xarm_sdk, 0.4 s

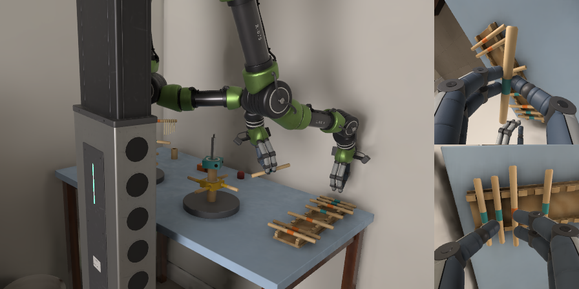R 589 -259 98, -10 -1 -99, -98 -18 10, 16, tips 0 -17 145, 12 16 147, -12 16 147. L 346 -145 175, -1 -52 -85, 45 76 -47, 7, tips 0 13 145, 12 -12 146, -12 -12 146. Base. Camera -593 -967 582, 63 73 -26, 76 -65 4
right.set_servo_cartesian([588.8, -258.8, 97.6, 174.1, 0.7, -79.8])
right.set_gripper_position(109)
right.move_thumb(0.0, -17.2, 145.3)
right.move_index(11.5, 16.3, 146.7)
right.move_middle(-11.5, 15.8, 146.8)
left.set_servo_cartesian([346.4, -145.3, 174.5, -151.2, 13.0, 156.3])
left.set_gripper_position(49)
left.move_thumb(0.0, 12.7, 144.9)
left.move_index(11.5, -11.7, 145.7)
left.move_middle(-11.5, -11.5, 145.8)
base.move(0.0, 0.0, 0.0)

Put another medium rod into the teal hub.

right.set_servo_cartesian([595.8, -249.2, 76.6, 176.0, 0.0, -80.9])
right.set_gripper_position(108)
right.move_thumb(0.0, -17.3, 144.9)
right.move_index(11.5, 15.9, 146.2)
right.move_middle(-11.5, 16.2, 146.1)
left.set_servo_cartesian([338.2, -134.1, 164.1, -149.5, 12.1, 160.7])
left.set_gripper_position(0)
left.move_thumb(0.0, 4.4, 142.0)
left.move_index(11.5, -4.0, 142.7)
left.move_middle(-11.5, -3.7, 142.9)
base.move(0.1, -0.1, 0.0)
